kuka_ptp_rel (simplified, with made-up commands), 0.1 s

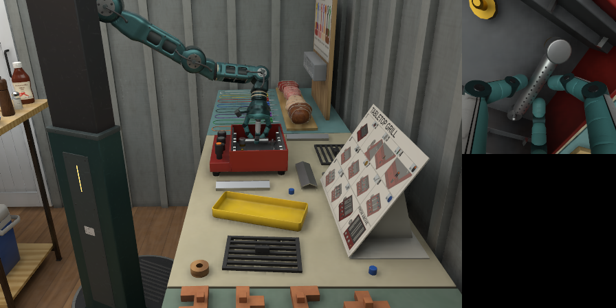R joints 54 49 31 -35 -91 -78, 334 -442 55, 4 9 -100, 90 42 7, 31, tips 0 -26 152, 19 11 151, -20 11 151. Torso joints 792. Base. Camera -1050 -1041 627, 82 42 -39, 45 -89 -3

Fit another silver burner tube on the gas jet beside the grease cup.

GRIP(42.6)
SET_index({index_x -1.3, index_y -0.3, index_z 0.6})
SET_middle({middle_x 0.5, middle_y -1.4, middle_z 0.5})
